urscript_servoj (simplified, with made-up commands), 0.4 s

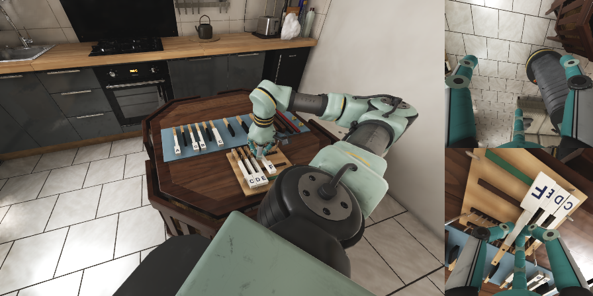R joints 98 110 -98 127 -134 115 107, 213 -536 830, -4 -7 -100, 62 78 -8, 8, tips 0 -17 147, 7 7 144, -7 7 144. L joints 122 24 -100 78 -106 124 -80, 523 136 1081, 0 0 -100, 0 -100 0, 142, tips 0 82 147, 71 -41 147, -71 -41 147. Torso joints 256. Base. Head -56 43. Camera 70 -71 1297, 41 -61 -68, -83 -56 0
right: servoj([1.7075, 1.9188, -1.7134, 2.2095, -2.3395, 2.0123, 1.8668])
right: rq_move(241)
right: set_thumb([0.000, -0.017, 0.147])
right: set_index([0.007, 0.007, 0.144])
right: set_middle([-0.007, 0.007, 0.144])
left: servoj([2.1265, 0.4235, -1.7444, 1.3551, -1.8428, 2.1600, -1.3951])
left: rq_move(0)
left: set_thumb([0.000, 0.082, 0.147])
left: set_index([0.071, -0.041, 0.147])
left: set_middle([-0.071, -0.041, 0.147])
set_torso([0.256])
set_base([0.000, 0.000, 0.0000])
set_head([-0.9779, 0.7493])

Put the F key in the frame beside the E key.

right: servoj([1.7060, 1.9284, -1.7516, 2.2331, -2.3430, 1.9808, 1.8992])
right: rq_move(255)
right: set_thumb([0.000, -0.006, 0.142])
right: set_index([0.000, -0.001, 0.140])
right: set_middle([-0.001, 0.001, 0.140])
left: servoj([2.1252, 0.4245, -1.7434, 1.3572, -1.8434, 2.1586, -1.3931])
set_base([0.000, 0.000, -0.0001])
